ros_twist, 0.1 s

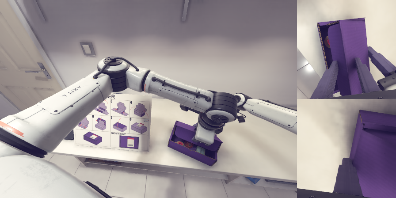R 598 -50 60, 0 44 -90, -100 1 1, 0. L 482 -44 141, 34 0 -94, 94 -1 34, 41. Base. Head 26 38. Camera 147 38 556, 71 35 -62, 44 -90 0

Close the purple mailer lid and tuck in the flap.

right_twist: {linear: {x: 0.000, y: 0.000, z: 0.000}, angular: {x: 0.00, y: 0.00, z: 0.00}}
right_gripper: {position: 0.000}
left_twist: {linear: {x: -0.049, y: 0.010, z: -0.086}, angular: {x: -0.03, y: -0.75, z: 0.00}}
left_gripper: {position: 0.041}
cmd_vel: {linear: {x: 0.000, y: 0.000}, angular: {z: 0.00}}
head: {pan: 0.00, tilt: 0.00}
